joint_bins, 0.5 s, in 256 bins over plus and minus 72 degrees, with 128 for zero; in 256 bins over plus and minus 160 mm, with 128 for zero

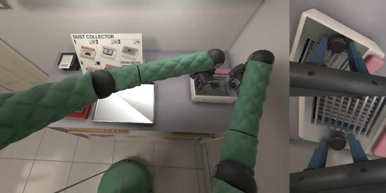R joints 38 10 -10 61 13 -97 40, 940 -308 97, 0 -1 -100, 59 80 0, 40. L joints 50 2 -61 60 43 -89 -1, 860 -131 97, 0 0 -100, 76 65 0, 40. Torso joints 930. Base. Camera 383 -77 775, 34 25 -91, 49 -87 -6

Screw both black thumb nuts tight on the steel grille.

132 139 106 128 150 132 28 93 119 122 148 128 109 121 231 93 128 128 128 128
